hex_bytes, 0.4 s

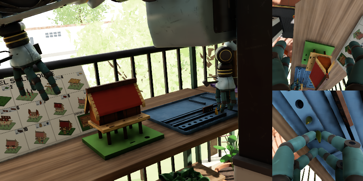R 337 358 1056, 0 100 0, -3 0 100, 7, tips 19 -10 131, 19 13 130, -19 6 130, -19 -5 130. L -288 141 718, 14 98 16, -73 0 68, 112, tips 19 66 131, 19 -66 131, -19 -66 131, -19 66 131. Base. Camera 398, -2 23 97, 99 11 0

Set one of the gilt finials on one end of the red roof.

AB47483F6800800800FFF8008008008008008008008008008008008007FC7FE7FF800800800015800800800800800800800800800800800800800800800
